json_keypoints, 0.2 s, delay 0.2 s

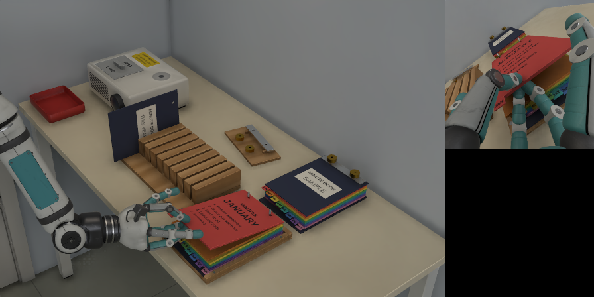R 578 -568 829, 91 -38 -16, -19 -5 -98, 1, tips 0 -8 145, 89 -29 145, 4 7 146, -7 7 148, -89 -29 145. Base. Camera -52 -1415 1756, 54 62 -57, 76 -65 1
{"arm": {"points": [468.9, -522.9, 847.5, 580.3, -567.8, 838.9, 576.4, -568.7, 818.5], "thumb": [0.0, -7.6, 144.9], "index": [88.7, -28.8, 145.1], "middle": [4.4, 7.1, 146.0], "ring": [-6.5, 6.7, 147.8], "little": [-88.8, -28.9, 144.8]}, "base": [0.0, 0.0, 0.000]}

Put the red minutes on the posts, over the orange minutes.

{"arm": {"points": [474.0, -522.8, 863.2, 585.2, -567.2, 842.6, 571.2, -568.5, 806.4], "thumb": [-3.0, 20.2, 121.9], "index": [89.4, -28.8, 144.9], "middle": [-10.9, -19.3, 122.3], "ring": [5.8, -8.2, 135.7], "little": [-88.9, -29.0, 144.7]}, "base": [0.2, 0.0, 0.000]}
